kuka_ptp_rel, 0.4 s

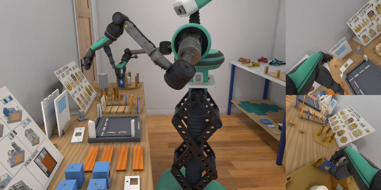R joints 66 44 -60 42 109 -74 -79, 582 -357 98, 2 5 -100, 42 91 5, 16, tips 15 31 124, 24 63 125, 7 63 125, -10 39 65, -21 39 59. L joints 5 67 32 117 67 -97 19, 398 447 337, -1 0 -100, -99 -14 1, 96, tips 15 12 123, 21 -106 124, 4 -106 125, -13 -107 122, -28 -104 102. Torso joints 373. Base. Camera -20 1393 513, 23 -93 -30, -97 -23 -2

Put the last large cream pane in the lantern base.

R: PTP_REL {A1 2.66, A2 2.73, A3 -0.27, A4 4.90, A5 -0.27, A6 -1.99, A7 4.48}
R: GRIP(16.1)
